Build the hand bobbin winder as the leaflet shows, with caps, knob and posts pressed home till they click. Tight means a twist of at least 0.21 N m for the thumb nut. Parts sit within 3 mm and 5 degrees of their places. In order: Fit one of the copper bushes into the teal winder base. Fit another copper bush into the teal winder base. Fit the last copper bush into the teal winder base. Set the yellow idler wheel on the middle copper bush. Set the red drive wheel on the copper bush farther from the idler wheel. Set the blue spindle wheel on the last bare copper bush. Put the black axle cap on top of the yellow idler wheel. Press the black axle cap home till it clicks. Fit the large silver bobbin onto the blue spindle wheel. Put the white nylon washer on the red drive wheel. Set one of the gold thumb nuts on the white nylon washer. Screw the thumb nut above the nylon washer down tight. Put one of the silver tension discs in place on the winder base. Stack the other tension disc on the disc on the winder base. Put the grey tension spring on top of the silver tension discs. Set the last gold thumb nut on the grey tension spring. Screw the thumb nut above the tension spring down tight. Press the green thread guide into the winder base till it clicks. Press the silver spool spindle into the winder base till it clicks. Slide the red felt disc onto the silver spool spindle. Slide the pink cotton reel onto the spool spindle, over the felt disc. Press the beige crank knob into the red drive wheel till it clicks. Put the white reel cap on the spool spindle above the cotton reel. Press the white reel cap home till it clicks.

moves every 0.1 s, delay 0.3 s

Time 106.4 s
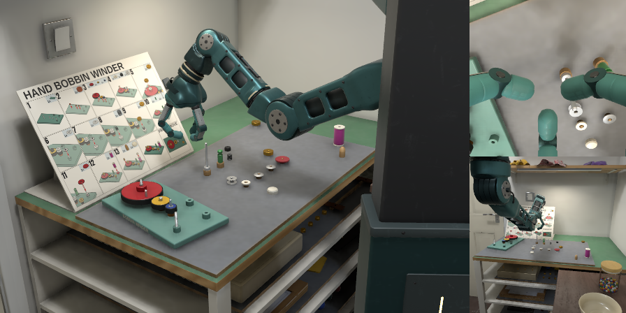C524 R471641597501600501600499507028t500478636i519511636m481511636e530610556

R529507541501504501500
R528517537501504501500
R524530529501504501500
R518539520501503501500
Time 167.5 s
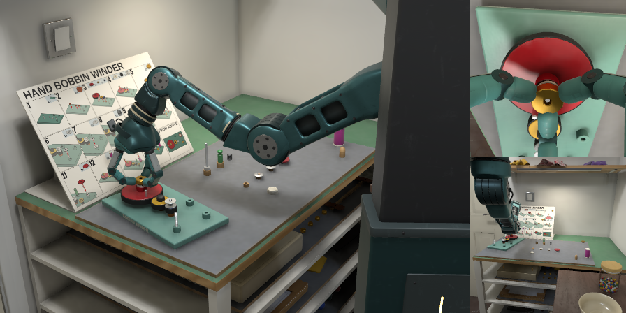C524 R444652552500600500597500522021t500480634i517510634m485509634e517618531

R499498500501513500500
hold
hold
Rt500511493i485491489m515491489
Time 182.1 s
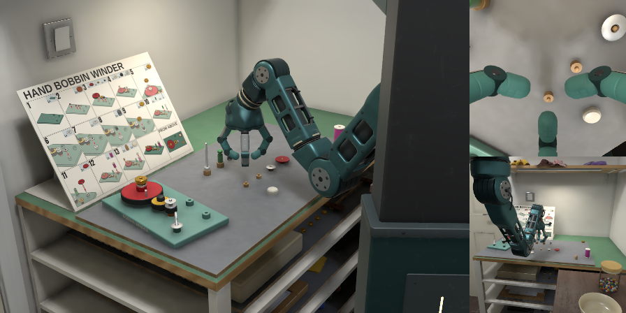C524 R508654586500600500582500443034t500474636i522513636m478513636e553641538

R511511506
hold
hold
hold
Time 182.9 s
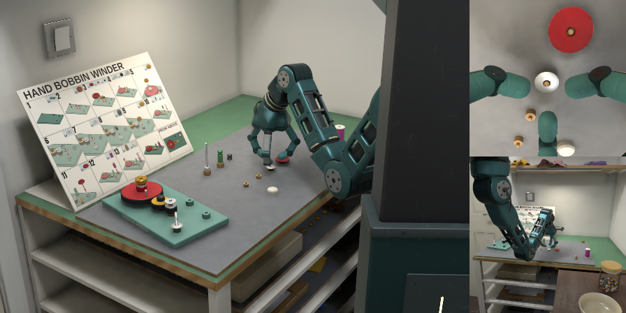C524 R520659594500600500571500429034t500474636i522513636m478513636e559643537

hold
hold
R500500500
hold
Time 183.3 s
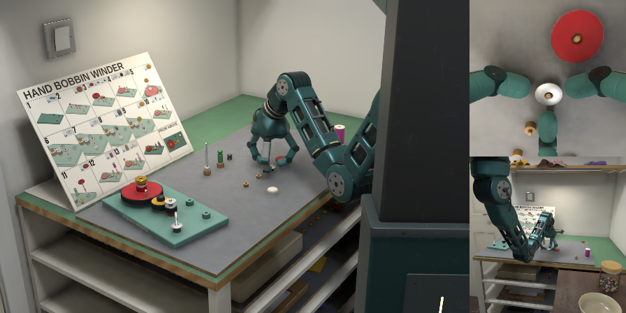C524 R520664594500600500571500430034t500474636i522513636m478513636e560644535

Rt500503500i498499500m502499500
Rt500509500i493496500m507496500
Rt500512500i490494500m510494500
Rt500501499i498499499m502499499
Rt500502498i496498497m504497497
Ri497498497
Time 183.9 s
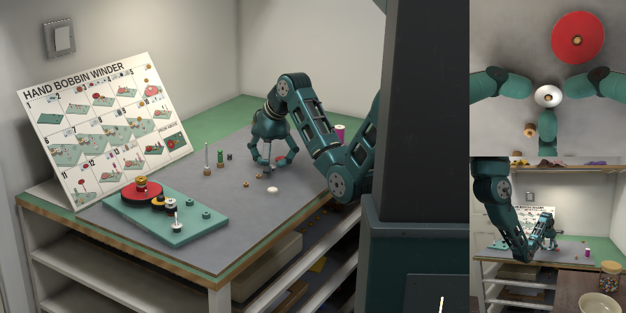C524 R520664594500600500571500430030t500477637i520512636m480512637e560644535

Rt500503499i496498498m504497498
Rm503498499
hold
hold
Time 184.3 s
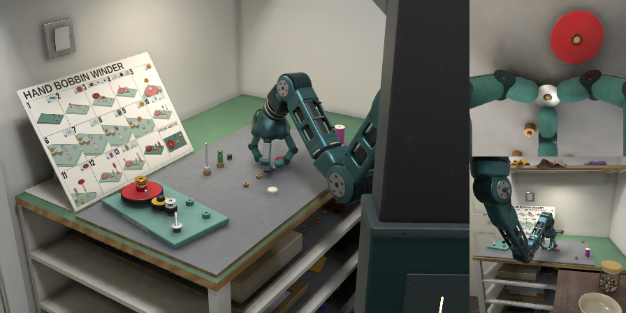C524 R520664594500600500571500430019t500482635i516509635m485509635e560644535

R498486499500499499500
R493473496501496499500
R479473487501490499500
R465482477500485500500
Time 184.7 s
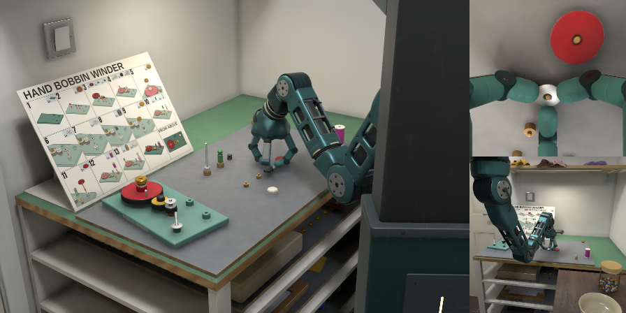C524 R520664594500600500571500430018t500482636i515509635m485509636e559643536

R459488470499483500500
R459492466499483500500
R461495464499483500500
R463495463499482500500
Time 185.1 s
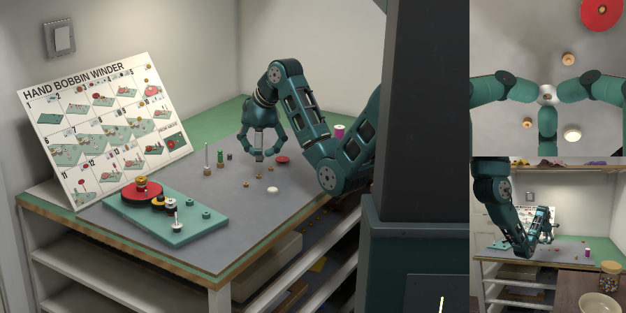C524 R509654587501600501582500442018t500482636i515509635m485509636e552640537

R465494461499482500500
R467494458500482501500
R469494457500483501500
R471494456499483500500
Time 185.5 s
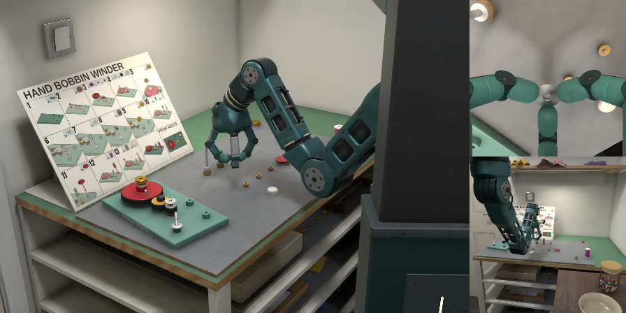C524 R492651571501600500594499466018t500482636i515509635m485509636e543638533

R474494454499482500500
R476494453499482501500
R479494452499482501500
R481494451499482500500
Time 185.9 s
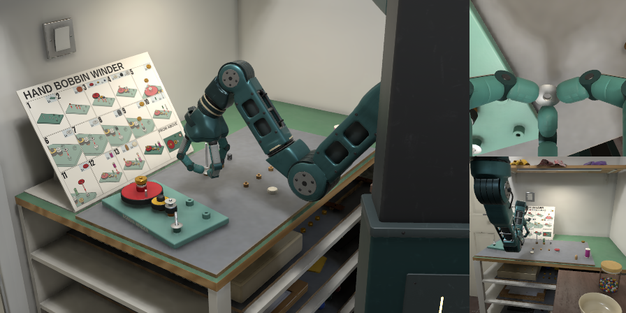C524 R479648552501600501600499492018t500482636i515509635m485509636e536637526

R484494450500482500500
R487495451500483500500
R491502460499487500500
R494509472499491500500
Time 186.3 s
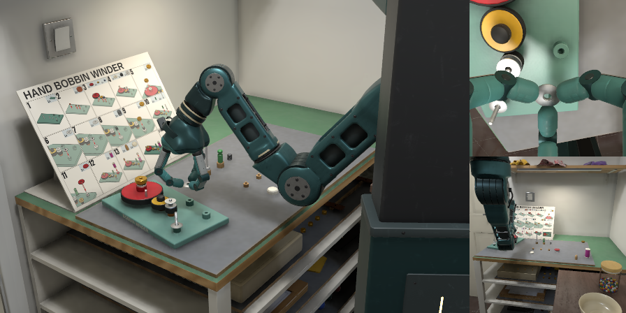C524 R470646531501600500598499520018t500482636i515509635m485509636e530635518

R498508486499495501500
R500503496
hold
R500500501
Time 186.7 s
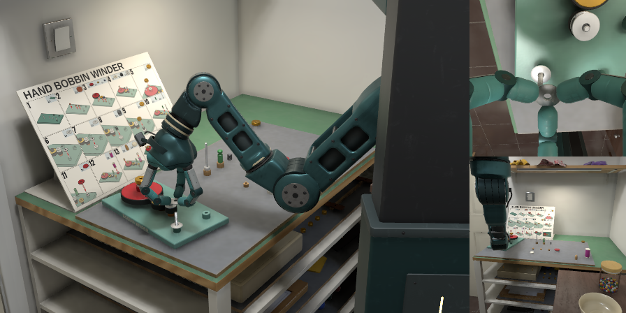C524 R467647515501600500593499537018t500482636i515509635m485509636e529636512

hold
R500502500499500499500
R501504500498500499500
R501505500
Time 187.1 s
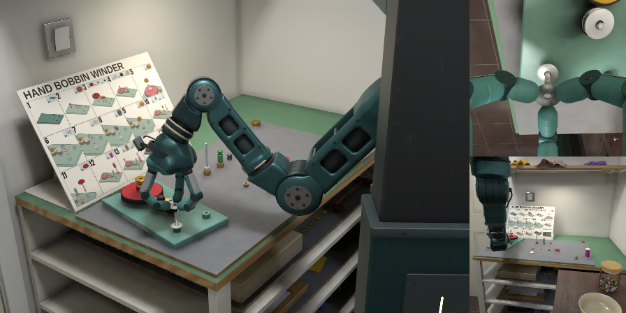C524 R467648515500600500593500537018t500482636i515509635m485509636e529636512

R501506500
R500505500
R500505500
R500505500
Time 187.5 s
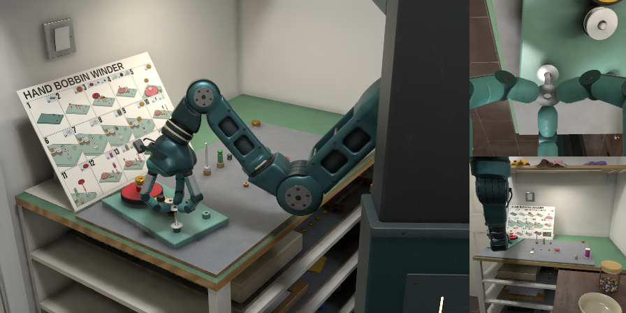C524 R467650515501600498593500537018t500482636i515509635m485509636e530637512

R500505500
R500504500
R500504500
hold
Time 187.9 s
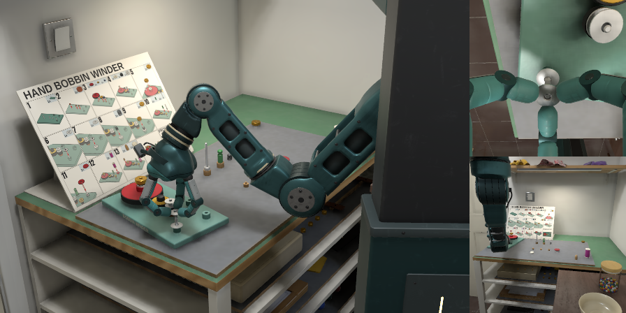C524 R467652515501600498593500537018t500482636i515509635m485509636e532638512

hold
hold
R500507500
R500514500
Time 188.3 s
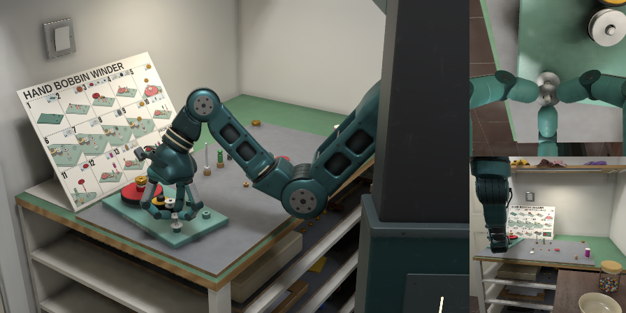C524 R467653515501600498593500537018t500482636i515509635m485509636e532638512

R500513501
R500508501
hold
hold
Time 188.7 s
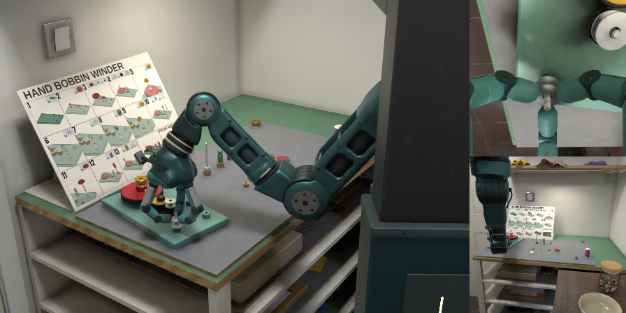C524 R467656515501600498593500537018t500482636i515509635m485509636e534639511

R500501500
Rt500501499i498499499m503499498
Rt500501500i499500500m501500500
Rt500499500i501500500m499500500
Rt500498500i501501500m499501500
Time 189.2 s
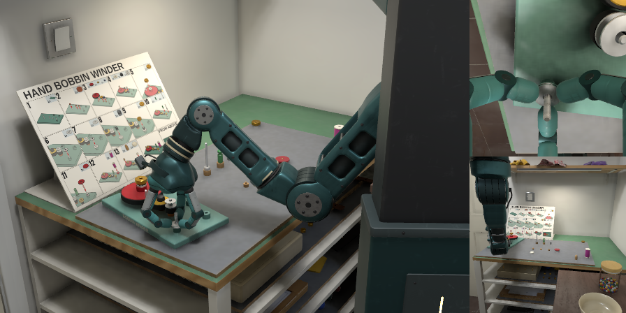C524 R467658515501600498593500537018t500482636i515509635m485509636e535640511

Rt500497500i502501500m498501500
Rt500497500i503502500m497502500
Rt500494500i505503500m494504500
Rt500495501i505503501
